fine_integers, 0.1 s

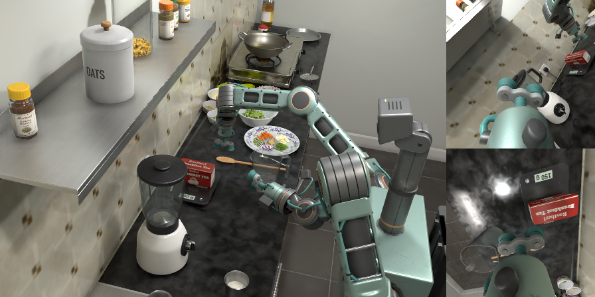R 599 -525 204, 0 0 -100, 100 0 0, 40. L 415 -71 418, 87 -50 0, -22 -38 -90, 40. Camera 264 1067 1257, 17 -82 -55, -97 -25 6
59855,-52457,20431,-22212,-22178,-64,4000,41545,-7097,41798,-13356,14414,-18829,4000

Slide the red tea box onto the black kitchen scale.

59666,-52491,20657,-22193,-22149,-40,4000,41559,-7102,41792,-13359,14414,-18827,4000
